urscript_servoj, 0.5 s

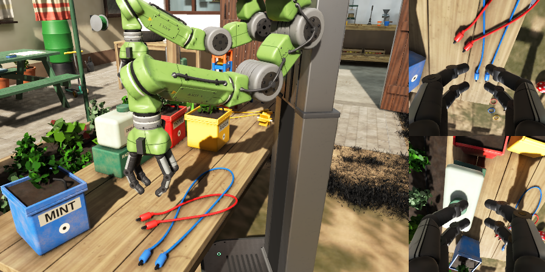R joints -17 -29 92 56 75 -165 -72, 437 -88 283, 1 0 -100, -96 27 0, 26, tips 18 -21 147, 18 21 146, -18 21 146, -18 -21 146. L joints 28 -40 73 71 131 132 85, 364 346 153, 0 0 -100, -95 32 0, 26, tips 18 21 147, 18 -21 147, -18 -21 147, -18 21 147. Torso joints 785. Base. Camera 292 992 542, -7 -92 -38, -100 8 -1
servoj([-0.2949, -0.5050, 1.6059, 0.9714, 1.3167, -2.8805, -1.2602]) # right
rq_move(202) # right
set_thumb([0.018, -0.021, 0.147]) # right
set_index([0.018, 0.021, 0.146]) # right
set_middle([-0.018, 0.021, 0.146]) # right
set_ring([-0.018, -0.021, 0.146]) # right
servoj([0.4820, -0.6970, 1.2789, 1.2468, 2.2925, 2.3091, 1.4916]) # left
rq_move(202) # left
set_thumb([0.018, 0.021, 0.147]) # left
set_index([0.018, -0.021, 0.147]) # left
set_middle([-0.018, -0.021, 0.147]) # left
set_ring([-0.018, 0.021, 0.147]) # left
set_torso([0.785])
set_base([0.000, 0.000, 0.0000])

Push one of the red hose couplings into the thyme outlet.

servoj([-0.2940, -0.5032, 1.6044, 0.9711, 1.3169, -2.8801, -1.2612]) # right
servoj([0.2304, -0.6799, 1.0889, 1.2523, 2.4567, 2.0438, 1.3334]) # left
rq_move(200) # left
set_thumb([0.018, 0.022, 0.146]) # left
